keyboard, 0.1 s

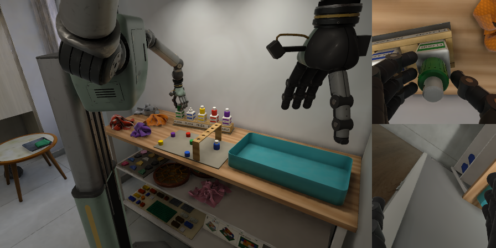R 227 159 371, 0 100 0, 0 0 100, 126, tips 0 -75 145, 23 74 147, 0 74 147, -23 74 147. L -72 538 1512, 0 100 0, -76 0 65, 43, tips 0 31 145, 23 -29 147, 0 -30 147, -23 -29 146. Base. Camera 670, -2 41 91, 100 5 0

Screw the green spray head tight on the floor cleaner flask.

L> q12 x1
